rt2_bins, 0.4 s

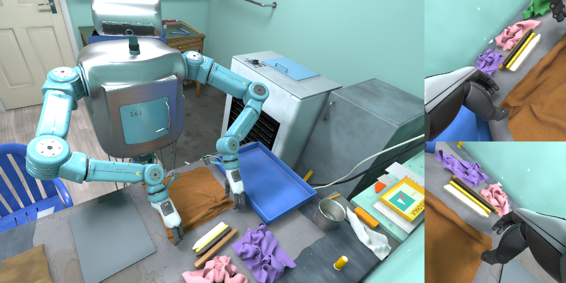R 537 -73 37, 4 1 -100, 100 3 4, 56, tips 15 11 124, 21 82 126, 4 82 125. L 529 184 36, 4 -1 -100, -100 8 -4, 47, tips 15 -15 125, 21 -77 126, 4 -77 126. Base. Camera 945 -253 814, -62 46 -64, 53 84 9

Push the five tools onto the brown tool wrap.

0 139 143 151 128 128 137 26 128 121 128 128 135 128 128 135 128 124 137 157 128 129 96 133 128 128 128 128 128 128 128 128 128 128 128 128
